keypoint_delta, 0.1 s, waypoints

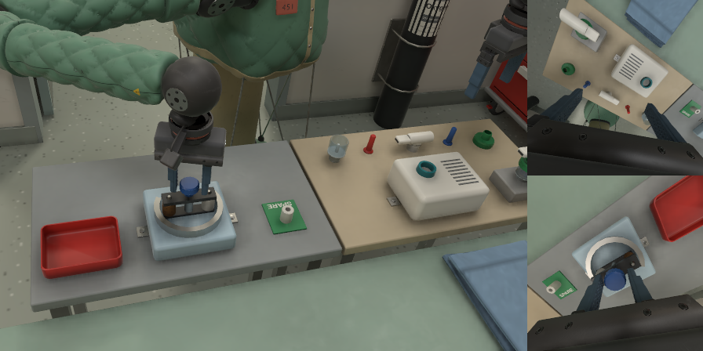R -52 643 638, 0 100 0, -100 0 2, 43. L 510 500 850, 0 100 0, -80 0 -60, 110. Camera 752, 8 68 72, 99 -12 0

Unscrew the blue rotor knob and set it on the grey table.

R500500501491501469507500528 L500500500500500500500500500
